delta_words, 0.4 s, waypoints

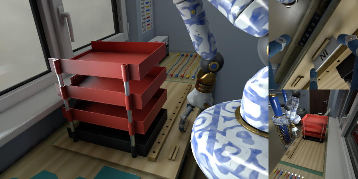R 187 481 688, -19 98 9, -89 -21 40, 105, tips 0 -58 147, 53 31 147, -53 31 147. Base. Camera 519, -4 42 90, 100 8 0

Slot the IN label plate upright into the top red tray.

R left 1 near 2 close 2t500503500i501500500m499500500 B500500500
